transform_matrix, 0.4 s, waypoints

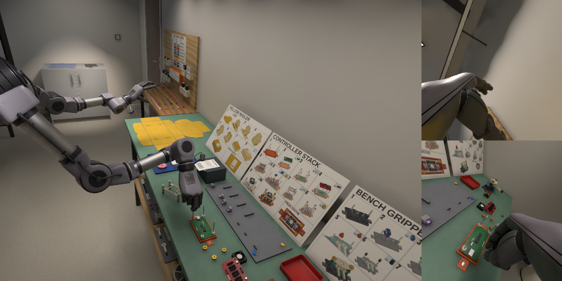R 459 -533 89, -1 1 -100, -40 -92 0, 3, tips 15 37 124, 21 54 125, 5 56 125, -12 43 55, -28 40 51. L 818 217 289, 97 4 -23, -23 26 -94, 96, tips 15 12 123, 26 -105 124, 5 -106 125, -16 -106 122, -40 -102 103. Base. Camera -76 -1029 727, 69 57 -44, 66 -75 7
right matrix: 0.918 -0.397 -0.009 0.459 -0.397 -0.918 0.007 -0.533 -0.011 -0.003 -1.000 0.089; gripper: 0.003; thumb: 0.015 0.037 0.124; index: 0.021 0.054 0.125; middle: 0.005 0.056 0.125; ring: -0.012 0.043 0.055; little: -0.028 0.040 0.051
left matrix: -0.024 -0.227 0.974 0.818 -0.965 0.259 0.037 0.217 -0.261 -0.939 -0.225 0.289; gripper: 0.096; thumb: 0.015 0.012 0.123; index: 0.026 -0.105 0.124; middle: 0.005 -0.106 0.125; ring: -0.016 -0.106 0.122; little: -0.040 -0.102 0.103
base: 0.000 0.000 0.000

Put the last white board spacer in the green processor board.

right matrix: 0.918 -0.397 -0.016 0.459 -0.397 -0.918 0.004 -0.533 -0.016 0.003 -1.000 0.085; gripper: 0.000; thumb: 0.017 0.047 0.121; index: 0.021 0.049 0.123; middle: 0.005 0.052 0.123; ring: -0.012 0.042 0.056; little: -0.027 0.039 0.051
left matrix: -0.023 -0.237 0.971 0.817 -0.966 0.256 0.040 0.218 -0.258 -0.937 -0.235 0.289
